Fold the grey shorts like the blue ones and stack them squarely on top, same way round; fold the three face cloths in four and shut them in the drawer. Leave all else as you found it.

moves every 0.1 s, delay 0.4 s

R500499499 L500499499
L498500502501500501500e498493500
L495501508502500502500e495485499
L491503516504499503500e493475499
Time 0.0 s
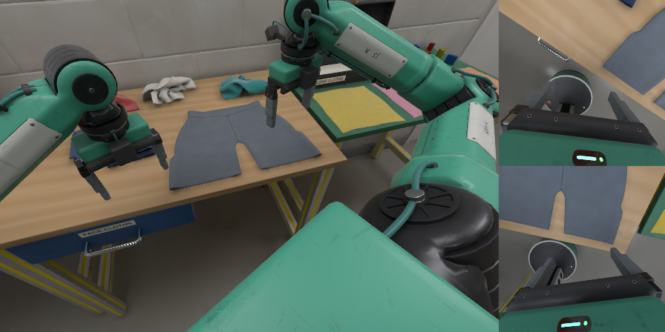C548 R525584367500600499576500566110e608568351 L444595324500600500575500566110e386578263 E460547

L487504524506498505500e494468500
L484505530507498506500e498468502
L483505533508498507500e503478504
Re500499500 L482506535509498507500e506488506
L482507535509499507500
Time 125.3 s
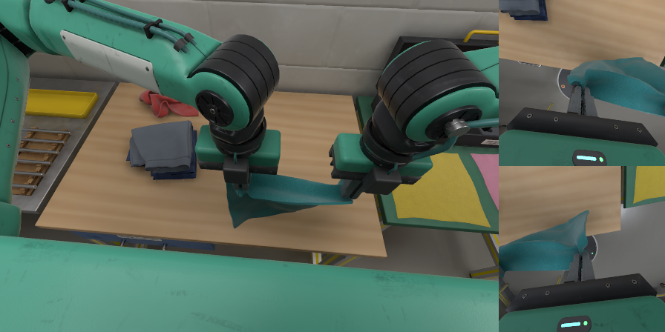C558 R545595295500600500600500492004e637538297 L498596298500600501600500492005e414540335 E505557

hold
hold
hold
hold
hold
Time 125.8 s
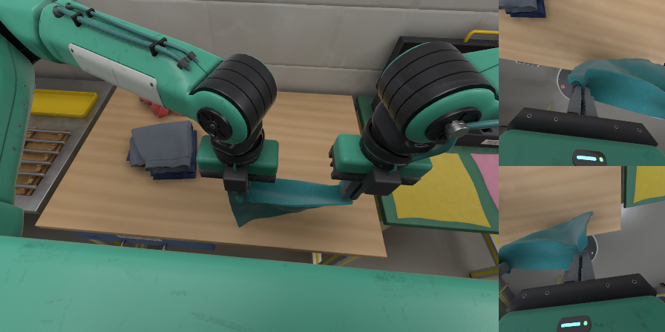C558 R545595295500600500600500492004e638538297 L498599297500600500600500492005e414543335 E505557

hold
hold
hold
hold
hold
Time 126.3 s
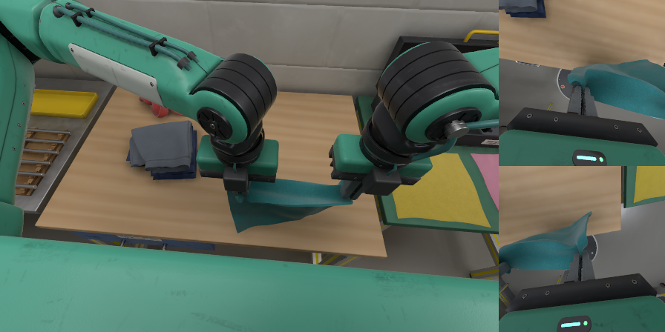C558 R545595295500600500600500492004e638538297 L498599297500600500600500492005e414543335 E505557

hold
hold
hold
hold
hold
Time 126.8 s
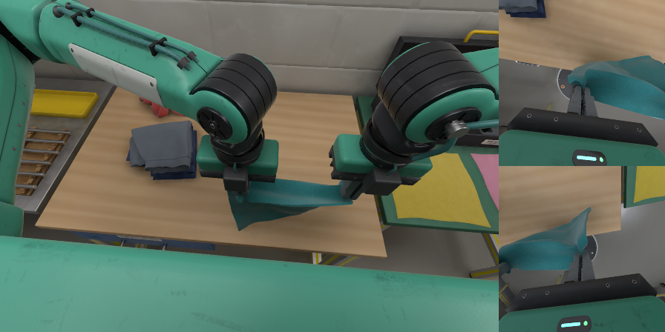C558 R545595295500600500600500492004e638538297 L498599297500600500600500492005e414543335 E505557

hold
hold
hold
hold
hold
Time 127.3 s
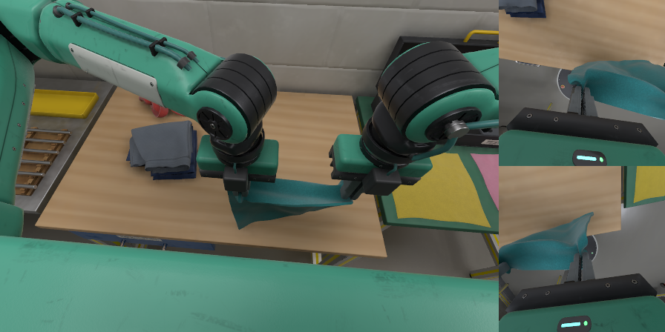C558 R545595295500600500600500492004e638538297 L498599297500600500600500492005e414543335 E505557

hold
hold
hold
hold
hold
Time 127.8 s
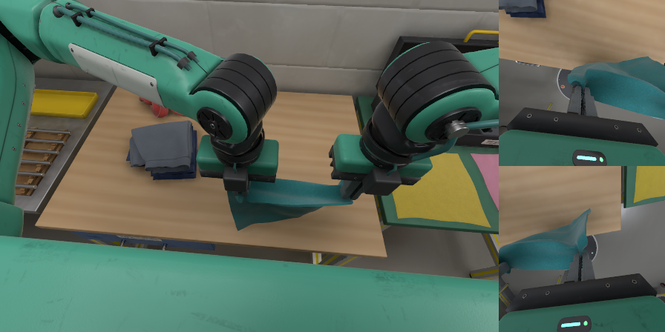C558 R545595295500600500600500492004e638538297 L498599297500600500600500492005e414543335 E505557

hold
hold
hold
hold
hold
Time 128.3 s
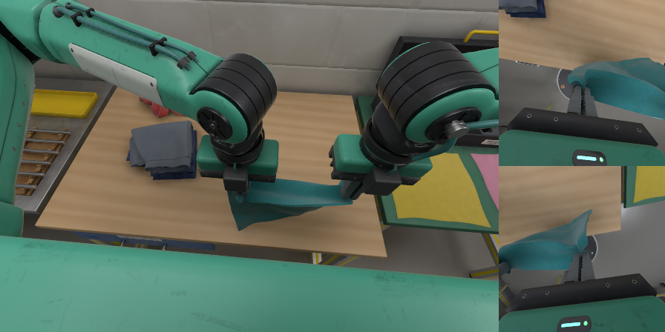C558 R545595295500600500600500492004e638538297 L498599297500600500600500492005e414543335 E505557

hold
hold
hold
hold
hold
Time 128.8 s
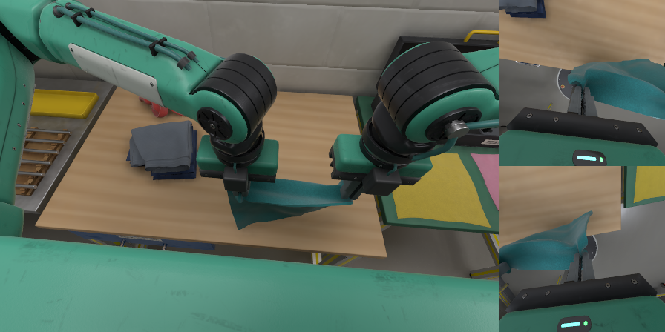C558 R545595295500600500600500492004e638538297 L498599297500600500600500492005e414543335 E505557

hold
hold
hold
hold
hold
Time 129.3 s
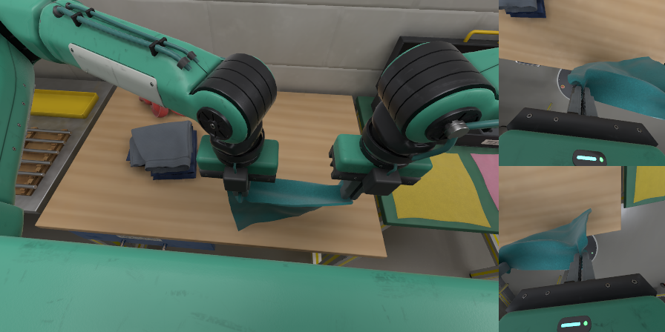C558 R545595295500600500600500492004e638538297 L498599297500600500600500492005e414543335 E505557

hold
hold
R500504501500499499500 L500501502500499500500
R501509504 L500504505
R501514508 L499508510e492504499
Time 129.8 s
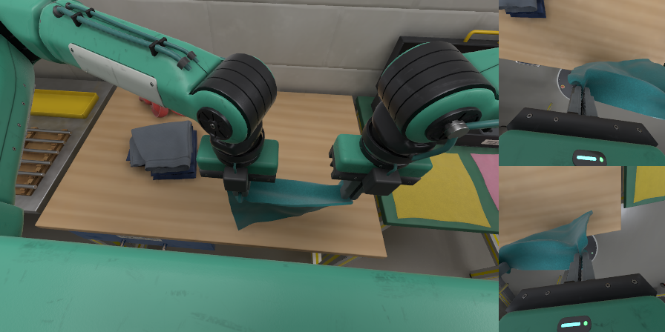C558 R545595295500600500600500492004e638538297 L498599297500600500600500492005e414543335 E505557

R502517511 L499510514
R502519514 L500511517
R502520517 L501512519
R502518519501499500500 L501513520
R501516521e501510501 L501514522
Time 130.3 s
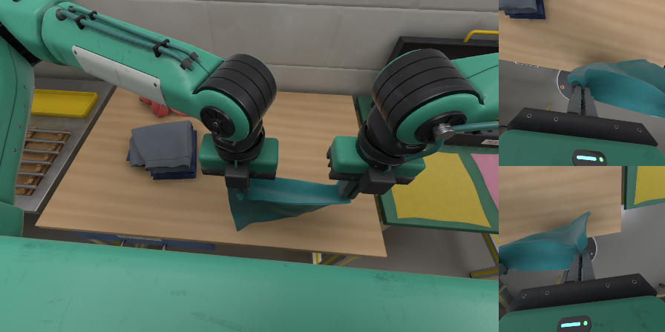C558 R546599297501600499600499492004e638540297 L498601300500600500600500493005e413544335 E505557

R500515522e500506502 L501514523
R500514523 L501514523
R501513524 L502514523
R501512525 L502513525
R501512526 L502513525
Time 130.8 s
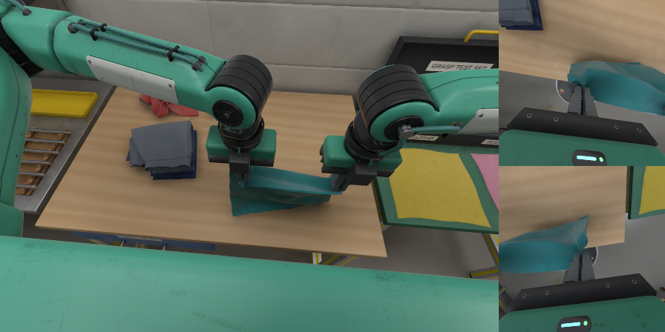C558 R547608305501600500600499493004e639548297 L499607309500600500600500493005e410548334 E505557

R501511526 L502513525
R501511525 L501513525
R502512525 L501513525
R502512525 L501513525e501505501
R501512525e493504507 L502512524
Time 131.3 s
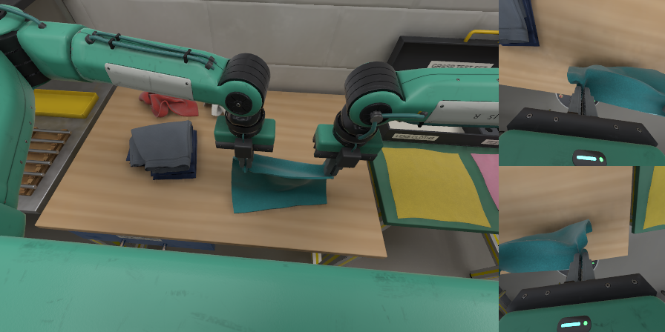C558 R548617320501600500600499493004e637551299 L500616324500600500600500493005e408554334 E505557

R501511525500500501500 L502511525
R501510525 L502511525
R501512525 L502512525
R501511525 L502511525
R502511525 L501511525
